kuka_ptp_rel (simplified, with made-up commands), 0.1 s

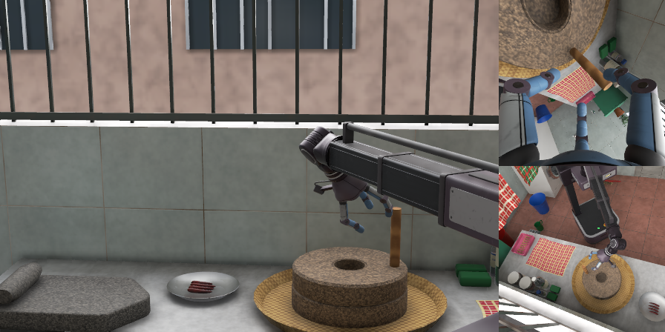R joints 13 184 184 -39 -89 89, 805 -339 265, -13 -62 -77, -16 -76 63, 74, tips 0 -45 147, 39 22 146, -39 22 146. Torso joints 556. Camera -517 1076 834, 77 -60 -22, -62 -79 -1

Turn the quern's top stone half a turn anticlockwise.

SET_torso({t1 -2.2})
